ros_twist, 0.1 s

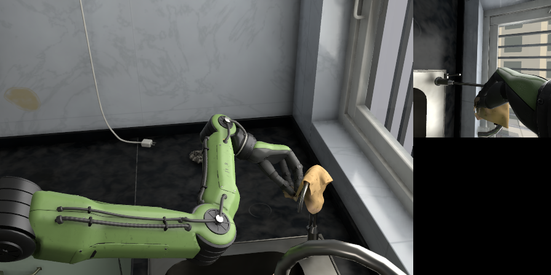R 360 -700 218, -63 -44 -64, 55 -84 3, 0, tips 15 40 126, 22 50 125, 4 48 127, -12 47 122. Camera -504 -424 883, 86 -8 -51, -11 -99 -3

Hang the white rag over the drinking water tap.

twist: {linear: {x: -0.033, y: -0.041, z: -0.031}, angular: {x: 0.01, y: 0.00, z: -0.20}}
gripper: {position: 0.000}
thumb: {thumb_x: 0.000, thumb_y: 0.000, thumb_z: 0.000}
index: {index_x: 0.000, index_y: 0.000, index_z: 0.000}
middle: {middle_x: 0.000, middle_y: 0.000, middle_z: 0.000}
ring: {ring_x: 0.000, ring_y: 0.000, ring_z: 0.000}
